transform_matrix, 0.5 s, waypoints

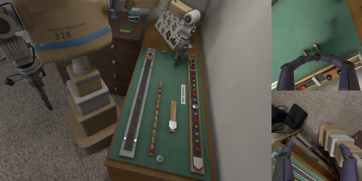R 307 -236 214, 0 1 -100, -100 1 0, 126, tips 0 -74 146, 0 74 147. L 289 624 55, 0 1 -100, -27 96 1, 14, tips 0 17 130, 0 -14 130. Base. Camera 862 -159 757, -53 38 -76, 54 84 4
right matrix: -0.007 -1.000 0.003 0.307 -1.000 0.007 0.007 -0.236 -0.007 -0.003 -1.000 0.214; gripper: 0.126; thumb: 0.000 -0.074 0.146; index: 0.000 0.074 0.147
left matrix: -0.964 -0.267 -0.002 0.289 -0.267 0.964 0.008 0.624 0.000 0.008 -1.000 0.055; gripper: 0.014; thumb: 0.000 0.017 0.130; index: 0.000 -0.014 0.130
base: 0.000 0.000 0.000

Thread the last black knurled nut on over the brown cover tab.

right matrix: -0.007 -1.000 0.004 0.308 -1.000 0.007 0.008 -0.236 -0.008 -0.004 -1.000 0.214
left matrix: -0.964 -0.266 -0.003 0.316 -0.266 0.964 0.000 0.506 0.002 0.001 -1.000 0.054; gripper: 0.000; thumb: 0.000 0.014 0.128; index: 0.000 -0.010 0.128
